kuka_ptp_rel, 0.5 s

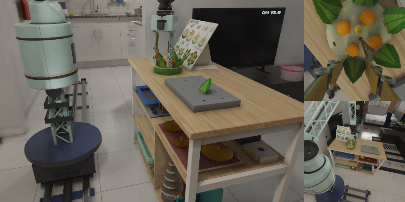R joints 21 47 122 -25 15 135, 609 -256 816, -7 -9 -99, 75 -66 1, 60. Torso joints 165. Camera 218 -1436 1119, 25 88 -40, 96 -27 0

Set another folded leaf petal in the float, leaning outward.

PTP_REL {A1 0.01, A2 0.07, A3 0.03, A4 -0.16, A5 -0.11, A6 0.15}
GRIP(75.1)
